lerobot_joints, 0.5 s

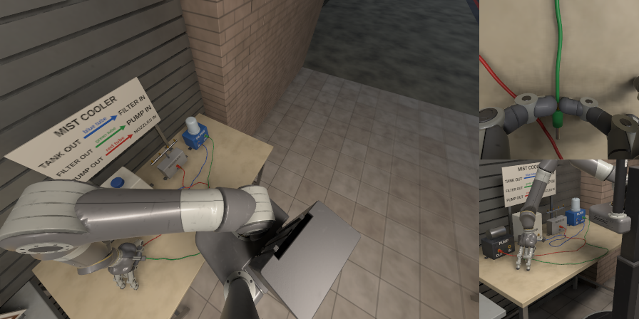R joints -57 55 3 103 -12 26 -75, 327 456 15, 0 1 -100, -68 74 1, 1, tips 0 -15 157, 30 106 170, 0 9 159, -30 107 170. Torso joints 882. Base. Camera -9 110 917, 39 -37 -84, -68 -73 0
{"j1.pos": -56.7, "j2.pos": 54.8, "j3.pos": 3.3, "j4.pos": 102.5, "j5.pos": -12.4, "j6.pos": 26.1, "j7.pos": -75.3, "grip.pos": 1, "thumb_x.pos": 0.0, "thumb_y.pos": -14.9, "thumb_z.pos": 157.4, "index_x.pos": 30.3, "index_y.pos": 105.6, "index_z.pos": 170.1, "middle_x.pos": 0.0, "middle_y.pos": 9.5, "middle_z.pos": 159.4, "ring_x.pos": -30.3, "ring_y.pos": 106.9, "ring_z.pos": 170.4, "t1.pos": 881.8, "forward.pos": 0.0, "left.pos": 0.0, "turn_left.pos": 0.0}

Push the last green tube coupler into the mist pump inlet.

{"j1.pos": -57.7, "j2.pos": 51.0, "j3.pos": 3.3, "j4.pos": 104.3, "j5.pos": -13.1, "j6.pos": 28.6, "j7.pos": -75.1, "grip.pos": 0, "thumb_x.pos": 0.0, "thumb_y.pos": -13.0, "thumb_z.pos": 156.4, "index_x.pos": 30.3, "index_y.pos": 104.0, "index_z.pos": 171.3, "middle_x.pos": 0.0, "middle_y.pos": 6.4, "middle_z.pos": 158.4, "ring_x.pos": -30.3, "ring_y.pos": 103.3, "ring_z.pos": 172.2, "t1.pos": 881.9, "forward.pos": 0.0, "left.pos": 0.0, "turn_left.pos": 0.0}
